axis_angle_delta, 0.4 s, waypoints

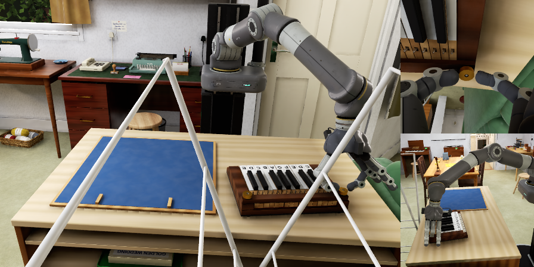R 785 315 67, 20 8 -98, -16 99 4, 24, tips 0 -25 158, 30 123 158, 0 23 161, -30 124 157. Base. Camera 1553 -66 570, -91 -3 -42, -4 100 3

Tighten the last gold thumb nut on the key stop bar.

position: 0.0 0.0 0.0; rotation: 0.00 0.00 1.00 38.0; gripper: 2.4; thumb: 0.0 -0.1 0.0; index: 0.0 0.2 -0.2; middle: 0.0 0.1 0.0
base: 0.0 0.0 0.0
